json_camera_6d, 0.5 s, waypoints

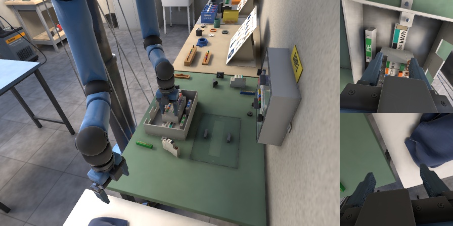R -178 235 669, 8 74 67, -45 63 -64, 94. L -1 -7 985, 9 74 67, -95 -14 28, 56. Base. Camera 738, -8 -74 -67
{"right": {"position": [-0.178, 0.235, 0.669], "rotation": [0.890, 0.246, -0.384, -0.448, 0.628, -0.637], "gripper": 0.094}, "left": {"position": [-0.001, -0.007, 0.985], "rotation": [-0.297, 0.661, -0.689, -0.951, -0.137, 0.278], "gripper": 0.056}, "base": [0.000, 0.000, 0.000]}

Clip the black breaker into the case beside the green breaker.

{"right": {"position": [-0.178, 0.235, 0.669], "rotation": [0.890, 0.246, -0.384, -0.448, 0.627, -0.637], "gripper": 0.094}, "left": {"position": [0.001, 0.044, 0.886], "rotation": [-0.536, 0.601, -0.593, -0.840, -0.305, 0.450], "gripper": 0.058}, "base": [0.000, 0.000, 0.000]}
